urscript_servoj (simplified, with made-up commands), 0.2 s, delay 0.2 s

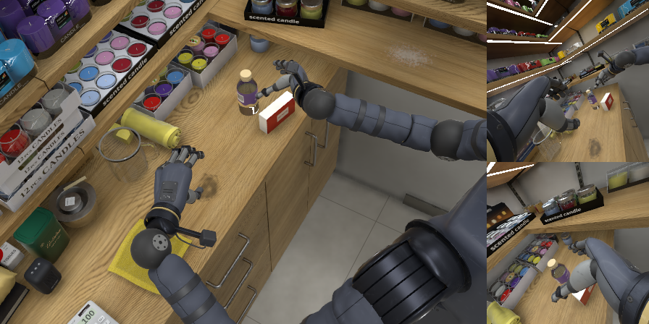R joints 41 0 -44 76 -26 -68 128, 725 -11 191, 73 43 -53, 50 -86 0, 96, tips 15 -12 123, 21 106 124, 4 106 125, -13 107 122, -28 104 102. L joints 9 39 19 103 101 -66 -41, 527 316 285, 40 -58 -71, -58 44 -69, 59, tips 15 -10 125, 21 -84 126, 4 -84 125, -12 -85 122, -27 -84 111. Torso joints 697. Camera -73 533 1211, 50 -27 -82, -57 -82 -7
right: servoj([0.7174, 0.0010, -0.7595, 1.3204, -0.4490, -1.1802, 2.2355])
right: rq_move(0)
right: set_thumb([0.015, -0.012, 0.123])
right: set_index([0.021, 0.106, 0.124])
right: set_middle([0.004, 0.106, 0.125])
right: set_ring([-0.013, 0.107, 0.122])
right: set_little([-0.028, 0.104, 0.102])
left: servoj([0.1582, 0.6732, 0.3361, 1.7915, 1.7544, -1.1517, -0.7159])
left: rq_move(97)
left: set_thumb([0.015, -0.010, 0.125])
left: set_index([0.021, -0.084, 0.126])
left: set_middle([0.004, -0.084, 0.125])
left: set_ring([-0.012, -0.085, 0.122])
left: set_little([-0.027, -0.084, 0.111])
set_torso([0.697])

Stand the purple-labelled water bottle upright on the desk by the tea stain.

right: servoj([0.7234, 0.0006, -0.7582, 1.3265, -0.4429, -1.1886, 2.2281])
left: servoj([0.1632, 0.6783, 0.3386, 1.7982, 1.7533, -1.1549, -0.7018])
left: set_index([0.021, -0.085, 0.126])
left: set_middle([0.004, -0.085, 0.125])
left: set_little([-0.027, -0.087, 0.109])
set_torso([0.654])
